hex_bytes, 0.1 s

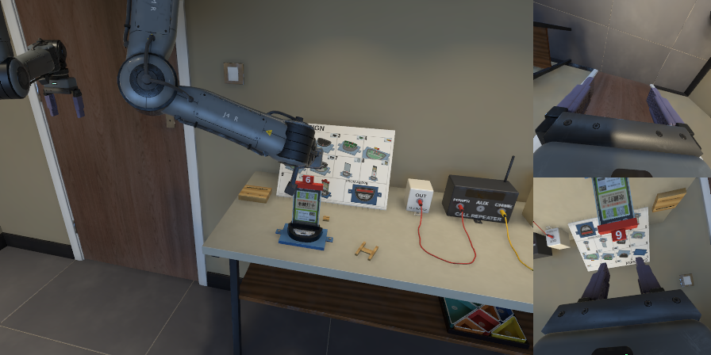R 115 372 884, 21 51 84, -97 0 24, 48. L -709 325 1210, 0 100 0, -99 0 16, 94. Base. Camera 1416, 0 43 90, 100 -1 0

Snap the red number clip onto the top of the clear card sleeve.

7DB7FB7AC8027F38027E1800800800800800800000800800800
